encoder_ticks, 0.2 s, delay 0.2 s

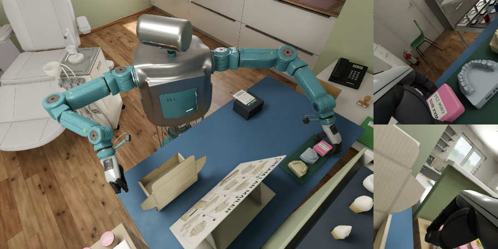R joints 102 75 -91 122 46 -50 69, 562 -301 141, 34 16 -93, 94 -6 34, 0, tips 14 39 125, 18 50 125, 6 43 73. L joints 108 76 -112 74 82 -42 24, 550 593 23, 0 0 -100, -94 -33 0, 51, tips 15 -14 124, 21 -80 125, 4 -80 125. Torso joints 258. Base. Camera 936 -109 898, -62 11 -77, 24 97 -6
3210,2902,1009,3434,2570,1476,2831,0,14,39,125,18,50,125,6,43,73,3273,2918,771,2889,2975,1573,2317,51,15,-14,124,21,-80,125,4,-80,125,258,0,0,2048

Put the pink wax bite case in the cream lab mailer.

3210,2903,1009,3434,2570,1476,2831,0,15,43,124,17,52,125,6,43,73,3302,2927,793,2902,2971,1525,2307,36,16,-30,122,21,-69,124,5,-74,124,258,0,0,2048
